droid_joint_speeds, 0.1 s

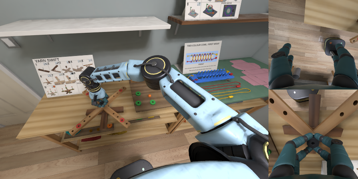R joints 98 -6 -114 58 -69 73 159, 514 61 108, 0 0 -100, 17 99 0, 2, tips 20 -8 129, 19 10 129, -19 7 128, -19 -8 129. L joints 111 80 -92 83 -89 109 -87, 430 517 282, 0 0 -100, 0 -100 0, 112, tips 19 66 131, 19 -66 131, -19 -66 131, -19 66 131. Torso joints 691. Base. Head -19 46. Camera 129 -23 592, 65 -23 -73, -33 -94 0

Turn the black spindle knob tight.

[0.00, 0.00, 0.00, 0.01, 0.00, 0.00, 0.01, 1.00, 0.009, -0.052, 0.031, 0.000, 0.066, 0.050, 0.000, 0.057, 0.046, 0.000, -0.060, 0.041, 0.00, 0.01, 0.00, 0.01, 0.00, 0.00, 0.00, 0.00, 0.000, 0.000, 0.000, 0.000, 0.000, 0.000, 0.000, 0.000, 0.000, 0.000, 0.000, 0.000, 0.001, 0.000, 0.000, 0.00, 0.00, 0.00]
